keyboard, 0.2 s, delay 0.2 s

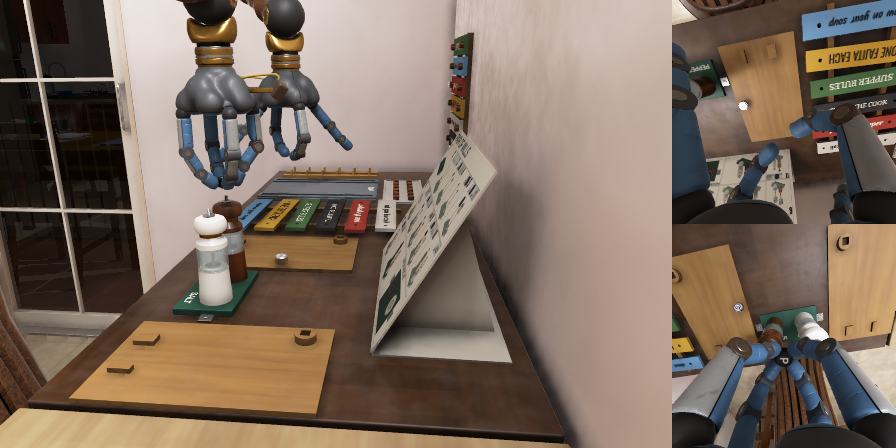R -192 179 845, 0 100 0, -88 0 -48, 19, tips 0 -20 179, 20 0 178, 0 19 179, -19 0 178. L -102 187 1078, 0 100 0, -48 0 88, 30, tips 0 25 163, 146 0 157, 0 -24 163, -143 0 160. Base. Camera 390, 0 30 95, 100 1 0

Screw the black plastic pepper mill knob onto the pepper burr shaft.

R> a1 f2 w5 q2 x15
